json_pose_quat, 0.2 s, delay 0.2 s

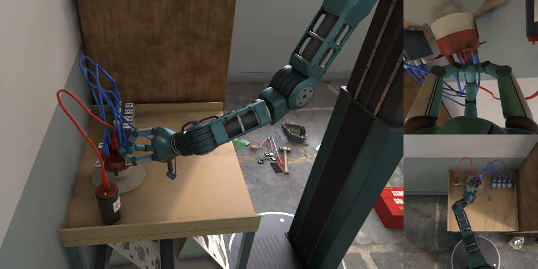R 638 -61 127, 88 -41 -22, 44 55 71, 9, tips 0 -12 149, 12 7 148, 12 -7 130. Base. Camera 659 632 705, -26 -74 -62, -96 29 5
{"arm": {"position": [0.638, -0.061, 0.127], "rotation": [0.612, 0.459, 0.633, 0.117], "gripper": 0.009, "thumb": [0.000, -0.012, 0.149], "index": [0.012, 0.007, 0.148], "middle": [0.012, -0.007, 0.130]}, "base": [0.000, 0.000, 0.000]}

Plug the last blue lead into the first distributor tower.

{"arm": {"position": [0.637, -0.060, 0.130], "rotation": [0.603, 0.461, 0.641, 0.118], "gripper": 0.000, "thumb": [0.000, 0.004, 0.138], "index": [-0.010, -0.004, 0.133]}}
